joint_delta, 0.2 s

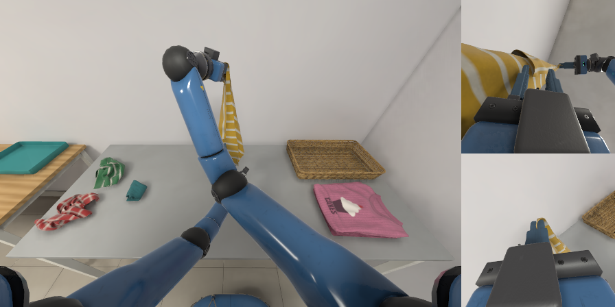R joints -38 72 80 -59 -89 39, 705 27 1465, 89 -39 -23, -44 -87 -24, 2. L joints -25 33 45 -154 -78 -111, 681 39 1133, 52 23 82, -85 14 50, 35. Torso joints 668. Base. Head 0 42. Camera 114 0 1601, 74 0 -67, 0 -100 0

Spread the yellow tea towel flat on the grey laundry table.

R500500500499500500498 L505513491496506505500 B500500500 E500501
